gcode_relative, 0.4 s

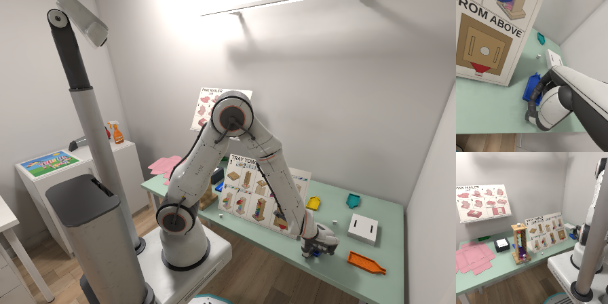R 436 -311 802, 0 1 -100, 97 -26 -1, 0, tips 24 55 154, 26 76 157, 9 64 89, -15 61 79, -31 59 72. Base. Camera -230 -496 1561, 66 62 -42, 66 -75 -5

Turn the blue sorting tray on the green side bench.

G91 G1 X-0.3 Y0.0 Z-0.2 A0.0 B0.0 C0.0 S3.9
M100 (thumb) -0.2 -6.7 0.3
M100 (index) -1.1 7.8 0.3
M100 (middle) 0.0 -1.1 8.0
M100 (ring) 0.4 -1.5 2.4
M100 (little) -0.7 -0.9 2.0
